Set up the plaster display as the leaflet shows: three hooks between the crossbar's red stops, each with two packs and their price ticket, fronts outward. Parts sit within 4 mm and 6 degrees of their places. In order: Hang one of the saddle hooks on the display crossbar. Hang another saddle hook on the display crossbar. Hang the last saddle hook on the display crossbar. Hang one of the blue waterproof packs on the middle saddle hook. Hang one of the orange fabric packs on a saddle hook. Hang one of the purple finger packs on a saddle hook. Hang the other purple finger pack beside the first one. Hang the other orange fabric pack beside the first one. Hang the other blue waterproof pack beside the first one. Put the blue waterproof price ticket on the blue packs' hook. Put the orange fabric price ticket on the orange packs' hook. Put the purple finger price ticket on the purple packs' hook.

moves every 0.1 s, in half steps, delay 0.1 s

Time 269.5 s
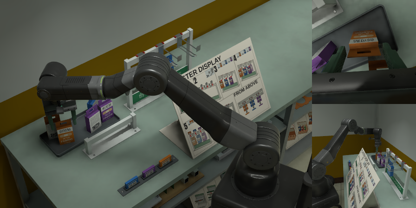C543 R414823569500600500405500468062e497738537

R503498501
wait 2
R503486501500500500504
R503472501
R509460500
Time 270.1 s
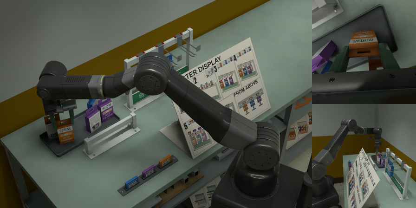C543 R414822569500600500405500468054e497738537

R520452499
R544442497498498501500
R568438495500494500500
R595440499500488500500
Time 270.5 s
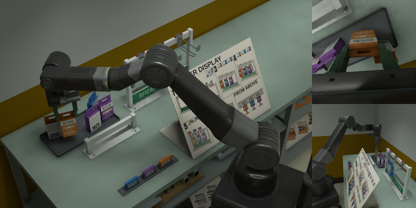C543 R420811569500600500406500467054e502731536

R612448506500484500500
R622458516500482500500
R627468521499482498500
R627476525501482497500
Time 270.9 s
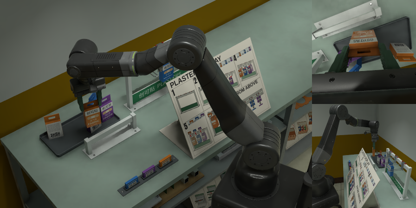C543 R444801571499600500410499456054e522714535

R626482528501482497500
R626486532499480498500
R625490535500480500500
R625496540502484499500
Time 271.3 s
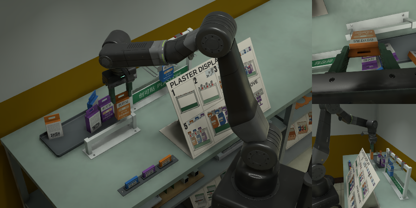C543 R471798577499600500418499443054e542702535

R622502546501486497500
R611506559
R596506569
R572506571
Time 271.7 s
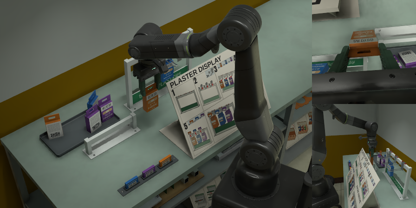C543 R495798588500600500422500437054e557697535

R547506563502500499500
R523504547
R506502528
R500500513
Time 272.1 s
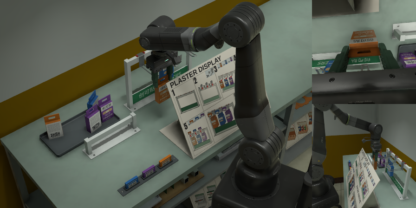C543 R504799600500600500422500437054e559697539

hold
hold
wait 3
R498498496
hold
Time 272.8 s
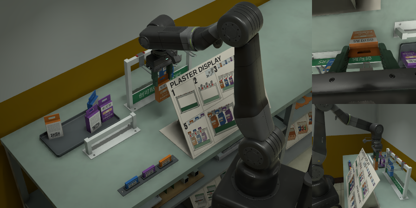C543 R504800601500600501422500437054e558698540

hold
R502500499
hold
R500500500
R494498506
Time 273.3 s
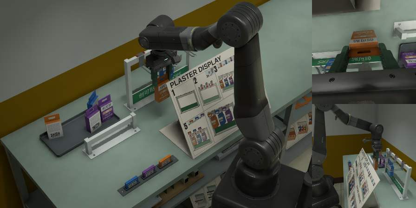C543 R503800601500600500422500437054e558698540

R487498514
R484500520
R481502524
R481504524
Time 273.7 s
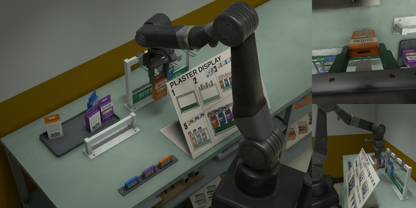C543 R500800605500600500422500437054e556699542

R482506521
R478502527
R475500534
R472498537
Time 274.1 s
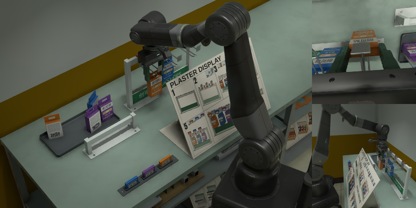C543 R496801611500600500422500437054e551701546

R473500535
R479502525
R488504516
hold
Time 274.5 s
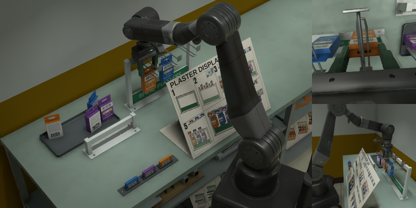C543 R490801617500600500422500437054e545705552

R500498500
hold
hold
R501500497500500500515
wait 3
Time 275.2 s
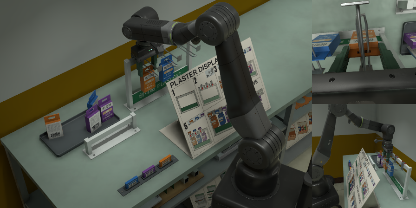C543 R490801618500600500422500437054e544705552

R502498499
hold
hold
hold
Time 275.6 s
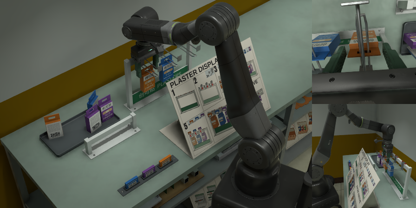C543 R490801618500600500422500437069e544706553

R501486497
R501472497
R499448498
R498432496
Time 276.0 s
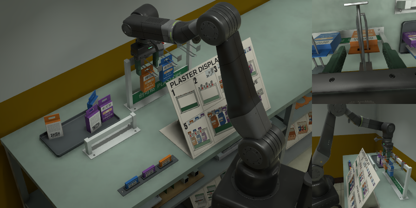C543 R490797618500600500422500437069e545705552

R490432485
R478442471500500500496
R459462458
R444482446500502500500
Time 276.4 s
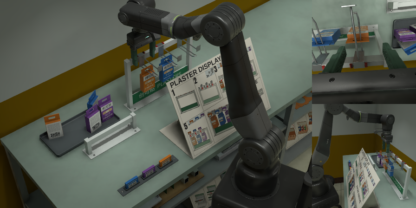C543 R486784614500600501422500437069e547703548

R428504434498504501500
R418522428498506501500
R418540440
R422554460500504500500
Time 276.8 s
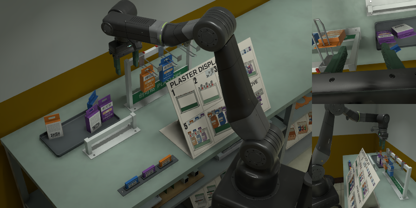C543 R470786600500600500420500439065e541704544

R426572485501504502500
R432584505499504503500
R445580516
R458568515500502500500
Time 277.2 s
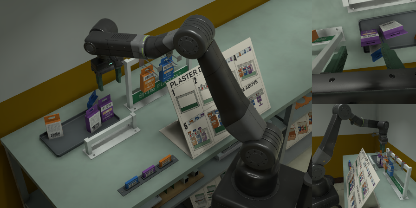C543 R454802598500600500419500442065e527712546

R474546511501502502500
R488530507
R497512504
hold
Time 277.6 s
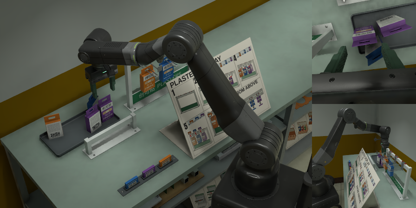C543 R449812600500600500418500443065e520719550

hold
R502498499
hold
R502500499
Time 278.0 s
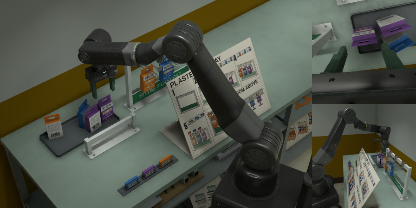C543 R449812600500600500418500442065e519719550

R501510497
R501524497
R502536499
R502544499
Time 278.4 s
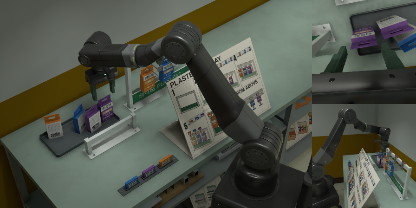C543 R448816600500600500418500442065e519720550

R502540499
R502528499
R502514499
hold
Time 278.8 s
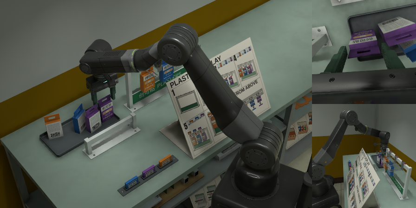C543 R449823600500600500418500442065e516722551

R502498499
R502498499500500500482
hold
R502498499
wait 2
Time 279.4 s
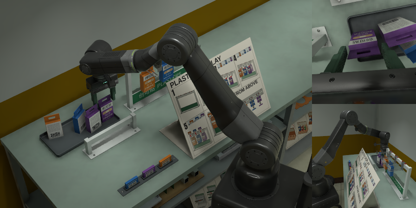C543 R448823600500600500418500442060e516722551

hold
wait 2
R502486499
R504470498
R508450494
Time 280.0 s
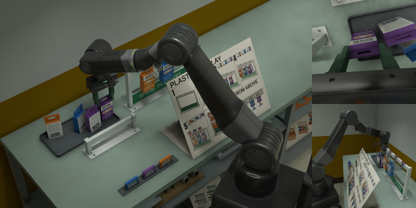C543 R449822600500600500418500442054e516722551

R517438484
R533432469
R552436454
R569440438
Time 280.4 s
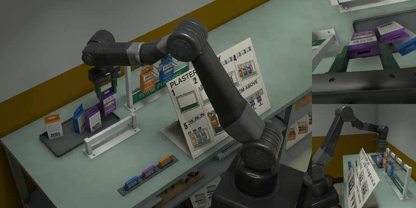C543 R454809595499600500418500442054e523716547

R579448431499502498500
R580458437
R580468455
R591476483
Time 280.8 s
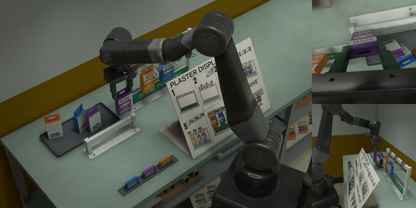C543 R470799582500600500418500443054e540704538

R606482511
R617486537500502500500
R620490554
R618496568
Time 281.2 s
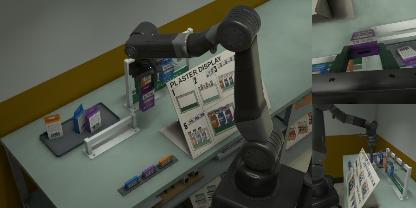C543 R493795586499600500417499444054e557697534

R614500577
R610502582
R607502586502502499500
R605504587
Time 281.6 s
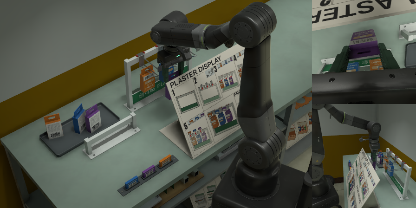C543 R517795602499600500417499444054e566696536

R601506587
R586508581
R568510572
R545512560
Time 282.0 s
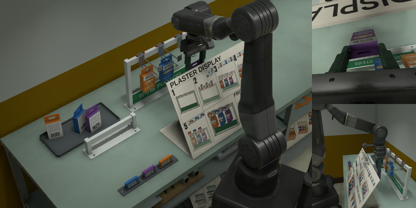C543 R536797620499600500417499445054e568696542

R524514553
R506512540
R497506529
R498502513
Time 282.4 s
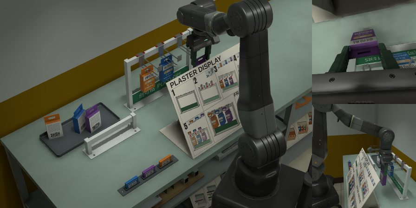C543 R541800630500600500417500444054e567699551

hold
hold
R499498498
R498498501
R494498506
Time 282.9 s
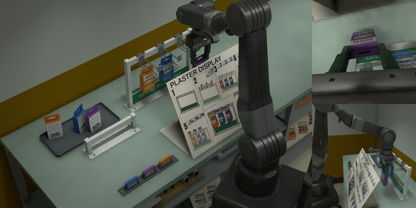C543 R540800632500600500417500444054e566699553

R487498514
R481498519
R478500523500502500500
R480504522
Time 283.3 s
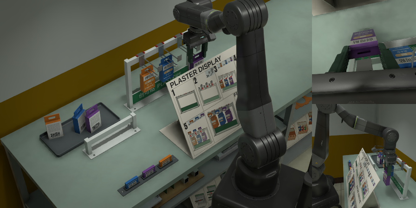C543 R537800635500600500417500445054e564701555

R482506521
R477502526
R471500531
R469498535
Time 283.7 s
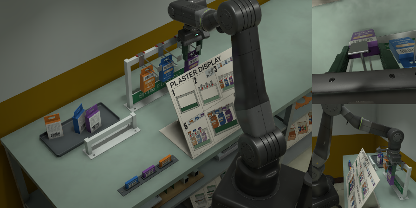C543 R532801641500600500416500445054e561703560

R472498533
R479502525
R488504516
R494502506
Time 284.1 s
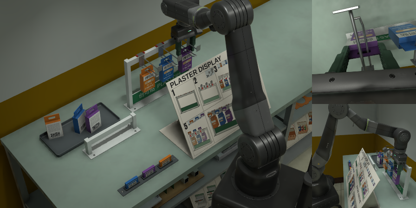C543 R527801648500600500416500445054e556707567

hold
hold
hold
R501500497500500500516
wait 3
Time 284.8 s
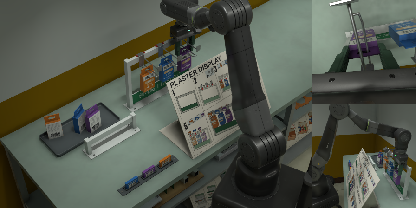C543 R526801648500600500416500445059e556708568

hold
hold
hold
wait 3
R500496496
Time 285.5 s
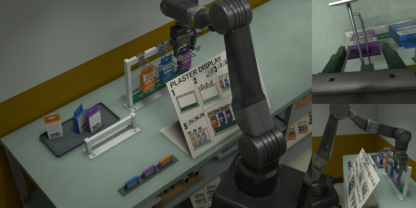C543 R526802648500600500416500445070e556708568

hold
hold
hold
R501486497
R501470497
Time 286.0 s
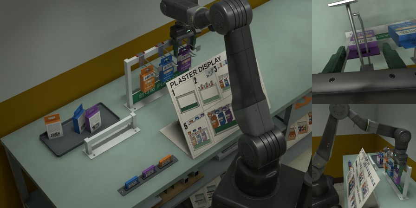C543 R526801648500600500416500445070e556708567

R501450497
R499438494
R484434483500496500500
R467438472500492500500
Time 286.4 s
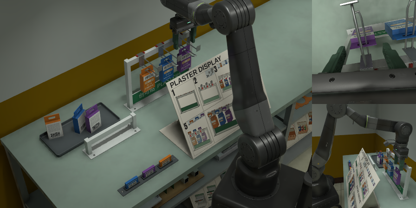C543 R526790648500600500416500445070e557706565

R445442457500474500500
R430450445500454500500
R426464442500436500500
R431478446500428500500
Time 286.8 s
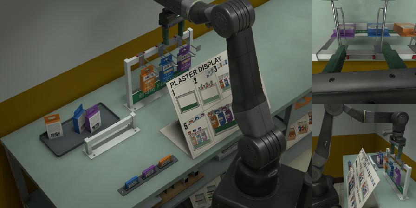C543 R513779638500600500433500426070e556704558

R436488453500424500500
R440492455500422500500
R440494455500422500500
R438496456498424501500
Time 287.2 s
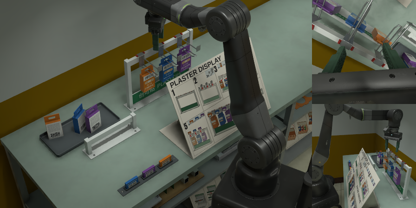C543 R499777628500600500484500401070e552703553

R438500456498424501500
R438502456501424502500
R440504455501422502500
R441508457500422500500
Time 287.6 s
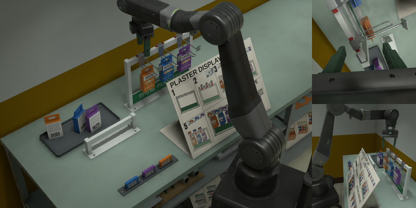C543 R485777619500600500541500409070e547704551

R442514459500424500500
R443518460500424500500
R445520461501424502500
R447524460499424503500
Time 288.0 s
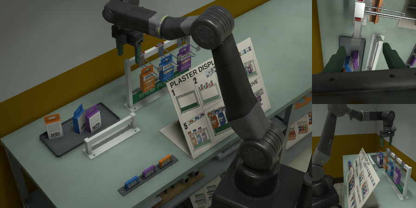C543 R472780610500600500584500446070e540706549

R449530459498422501500
R448534462500422500500
R451538463500424500500
R452540462501424502500
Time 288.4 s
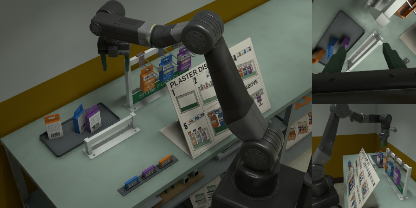C543 R461787602500600500600500501070e534709547

R453544464501422502500
R452548465500424500500
R445556461500430500500
R443562458498438501500
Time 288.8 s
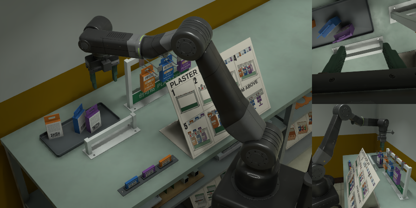C543 R450798594501600500584499555070e526713546

R447558460499456503500
R457548466501476502500
R472534477501490502500
R486520487
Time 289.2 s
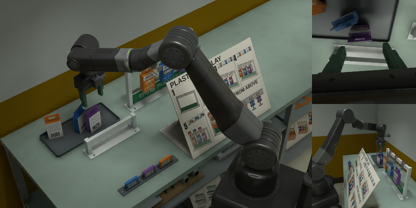C543 R439810586500600500564500576070e515720543

R495508496
hold
R502498499500500500500
R503498501
R503500501
R503510501
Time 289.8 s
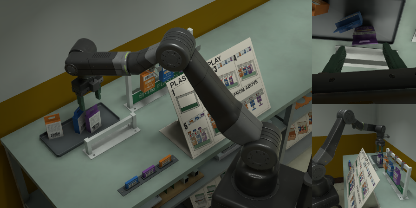C543 R438812585500600500564500577070e514721543

R503524501500502500500
R503538501
R503544501
R503538501
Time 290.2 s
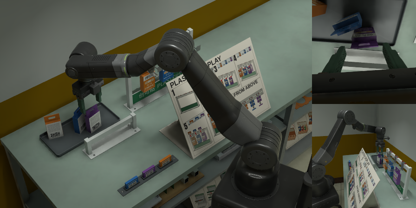C543 R438817586500600500565500576070e513723544

R502528499
R504514498
hold
hold
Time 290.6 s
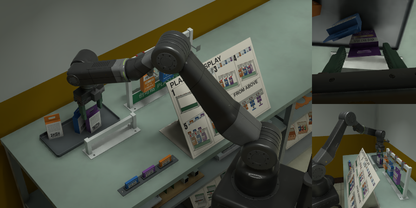C543 R438823586500600500565500576070e511724545

R501498502500500500477
hold
R502500499
hold
